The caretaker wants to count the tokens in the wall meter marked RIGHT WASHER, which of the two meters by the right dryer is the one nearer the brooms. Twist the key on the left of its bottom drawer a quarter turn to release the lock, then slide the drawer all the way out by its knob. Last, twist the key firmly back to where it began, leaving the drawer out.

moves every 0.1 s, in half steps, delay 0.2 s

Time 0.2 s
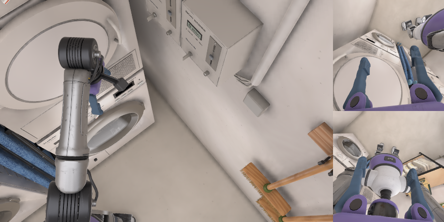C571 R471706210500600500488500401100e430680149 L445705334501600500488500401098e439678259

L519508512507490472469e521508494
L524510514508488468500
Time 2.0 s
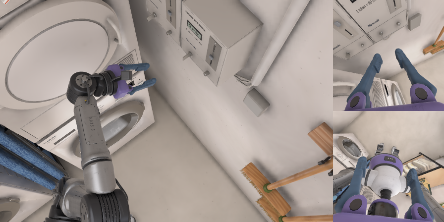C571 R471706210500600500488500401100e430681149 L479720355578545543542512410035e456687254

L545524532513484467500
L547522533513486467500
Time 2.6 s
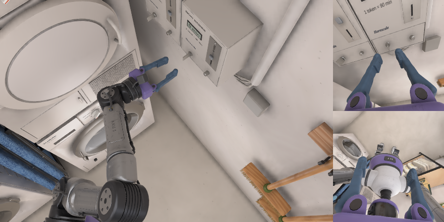C571 R472706210500600500488500401100e430680149 L494728366580510559559502419035e465692260

hold
hold
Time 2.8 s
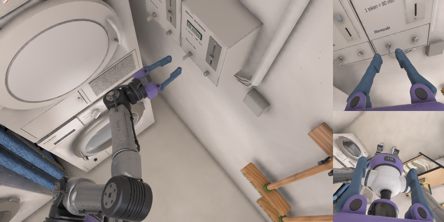C571 R471706210500600500488500401100e430680149 L496729367579504561561500421035e467693262

hold
hold
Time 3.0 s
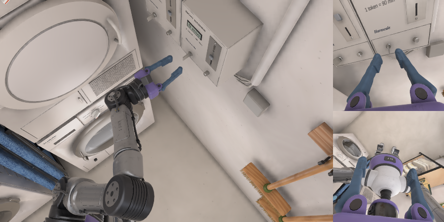C571 R471706210500600500488500401100e430680149 L496729368579503561562500421035e468694263

L504498502
L515498511
L527500521
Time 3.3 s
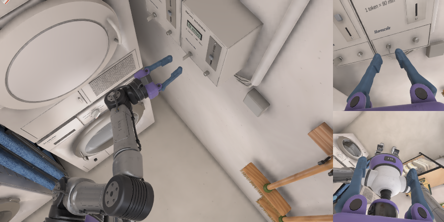C571 R471705210500600500488500401100e430680149 L496729368579503561562500421035e468694263

L536500527
L536500527
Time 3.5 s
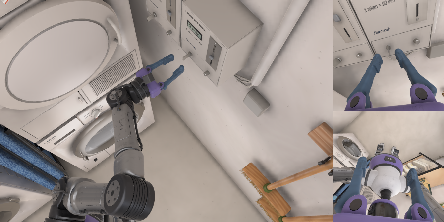C571 R471705210500600500488500401100e430680149 L498729369579503561561500421035e468694263

L526500519
L515500513
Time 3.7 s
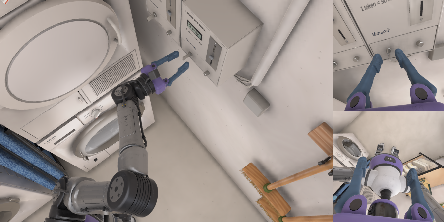C571 R471706210500600500488500401100e430680149 L503729372579503561561500421035e470695265

L507500507
hold
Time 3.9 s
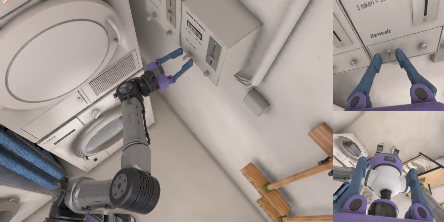C571 R471706210500600500488500401100e430680149 L505729374579503561561500421035e471696267

hold
hold
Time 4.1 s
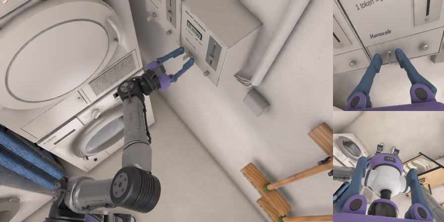C571 R471705210500600500488500401100e430680149 L506729375579503561561500421035e471697267

L501500499500500500466
hold
L500500500
hold
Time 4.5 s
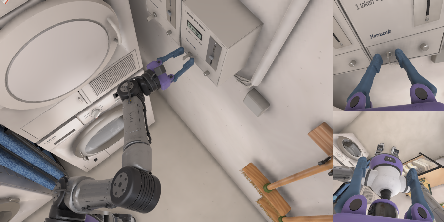C571 R471705210500600500488500401100e430680149 L506729375579503561561500421035e471697267

hold
hold
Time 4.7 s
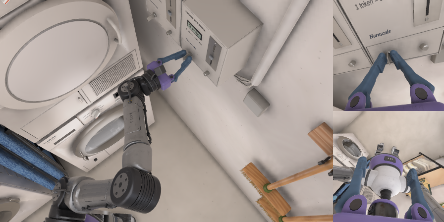C571 R471706210500600500488500401100e430680149 L506729375579503561561500421003e472697267

L500500500514500509500
L500500500534500525500
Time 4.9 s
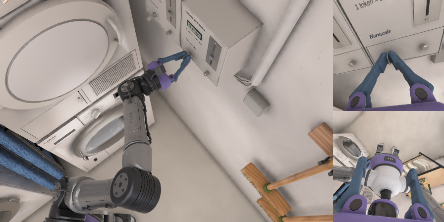C571 R471706210500600500488500401100e430680149 L506729375579503561561500421002e471697267

L500500500556502543500
L499500501573502555500
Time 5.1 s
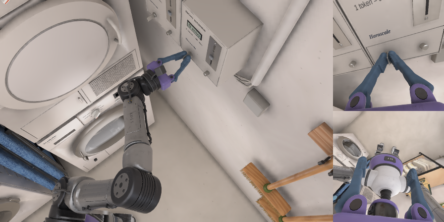C571 R471705210500600500488500401100e430680149 L506729375579503561561505421002e473698267

L499500501581504561500e557578497
L499500501584504564500
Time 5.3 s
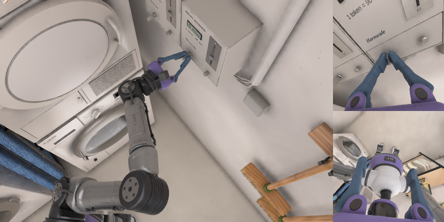C571 R472706210500600500488500401100e430680149 L506729375579503562558530424002e478703266

L499500501582504563500
L499500501578504561500
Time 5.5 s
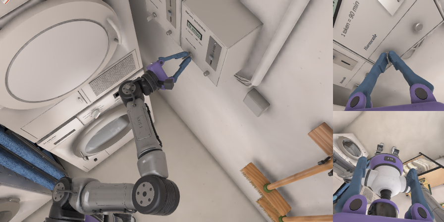C571 R472706210500600500488500401100e430680149 L506729375579503562546563438002e484712265

L499500501569502554500
L499498501552502539500
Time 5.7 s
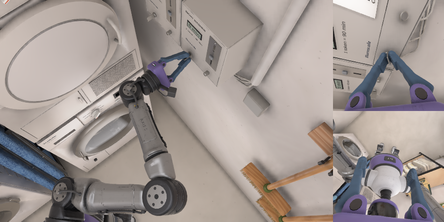C571 R472706210500600500488500401100e430681149 L506729375579503562527588462002e490722265

L499498501533502524500
hold
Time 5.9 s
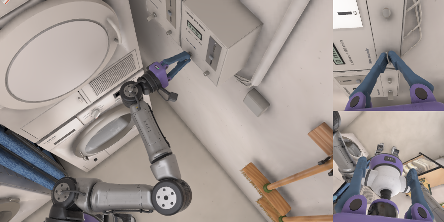C571 R472706210500600500488500401100e430681149 L506729375578503562507599487002e493732266

hold
hold
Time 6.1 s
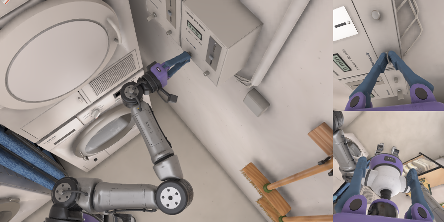C571 R472706210500600500488500401100e430681149 L506729375578503562497600500002e495736267

L499498501501502501528
hold
hold
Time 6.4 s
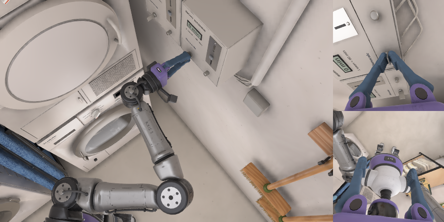C571 R472706210500600500488500401100e430681149 L506729375578503562496600500002e495737268

hold
hold
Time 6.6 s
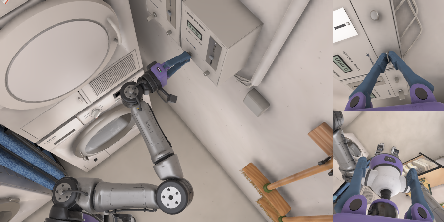C571 R472706210500600500488500401100e430681149 L506729375578503562496600500011e495736268

hold
L506500492
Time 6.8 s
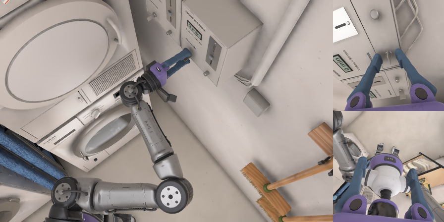C571 R471705210500600500488500401100e430681149 L506729375579503562496600501034e495736268

L514500476
L526500460500500497500
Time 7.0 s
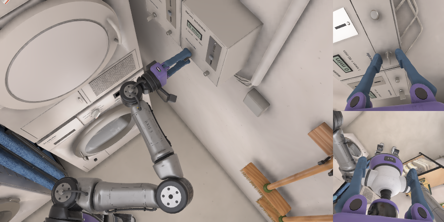C571 R471706210500600500488500401100e430681149 L506729375579503561496600501034e495736268

L539500448499500496500
L546500447499500496500
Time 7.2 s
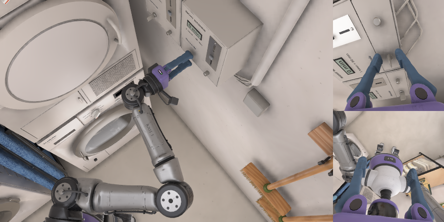C571 R471706210500600500488500401100e430681149 L508729371579502561496600501034e495737265

L547500454499500496500
L538502468
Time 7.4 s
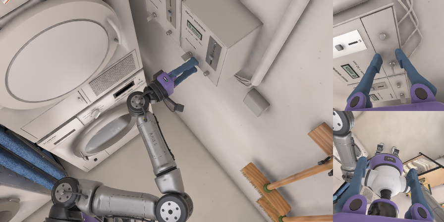C571 R471706210500600500488500401100e430681149 L513729365579501561498600500034e494739258

L526500481
L514500492
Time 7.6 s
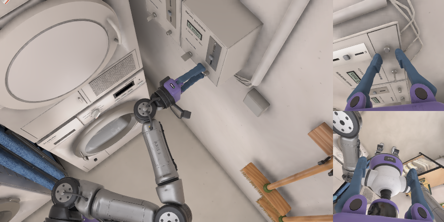C571 R471706210500600500488500401100e430681149 L517729361579500561499600500034e494741251

hold
hold
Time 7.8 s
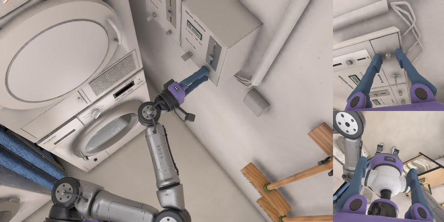C571 R471706210500600500488500401100e430681149 L520729359579500561500600500034e493742248

hold
L500500500500500500466
hold
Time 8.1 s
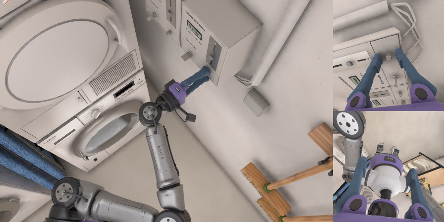C571 R471706210500600500488500401100e430681149 L520729359579500561500600500034e493742248

hold
hold
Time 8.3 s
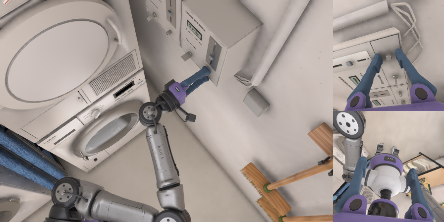C571 R471706210500600500488500401100e430681149 L520729359579500561500600500028e493742248

hold
hold
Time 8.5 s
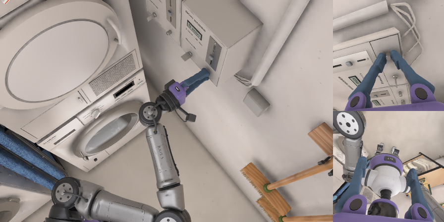C571 R471706210500600500488500401100e430681149 L520729359579500561500600500013e493742248

L494498497
L485498489
L468498475
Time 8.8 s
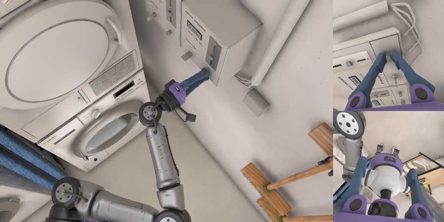C571 R471706210500600500488500401100e430681149 L520729359579500561500600500013e493742248

L451498461e488488470
L441498454
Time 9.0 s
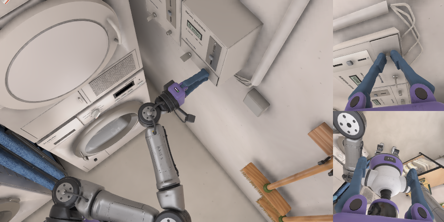C571 R472706211500600500488500401100e430681149 L519729358579500561500600500013e493742247

L440498452
L445498458
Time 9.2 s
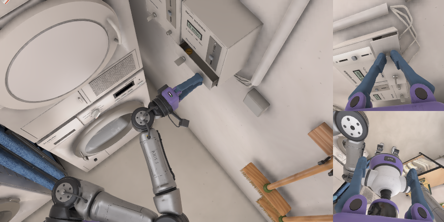C571 R472706211500600500488500401100e430681149 L513729354579500561499600500013e492741244

L453498464
L464498473
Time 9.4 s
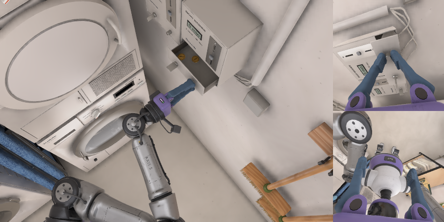C571 R472706211500600500488500401100e430681149 L507729349579500561499600500013e490740241

L474498481
L482498487
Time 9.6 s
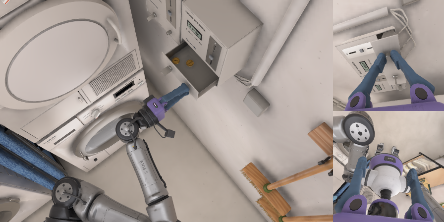C571 R472706211500600500488500401100e430681149 L503729346579501561499600500013e489739239

hold
hold
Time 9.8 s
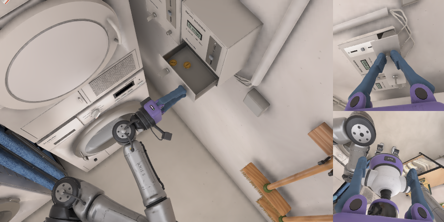C571 R472706211500600500488500401100e430681149 L502729345579501561499600500013e489739237

hold
L493498495501500499521
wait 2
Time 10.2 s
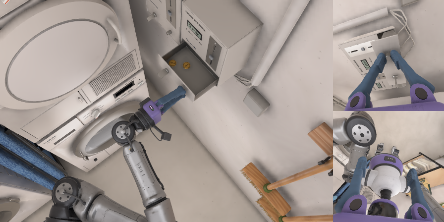C571 R472706211500600500488500401100e430680149 L501729344579501561499600500013e488739237

hold
hold
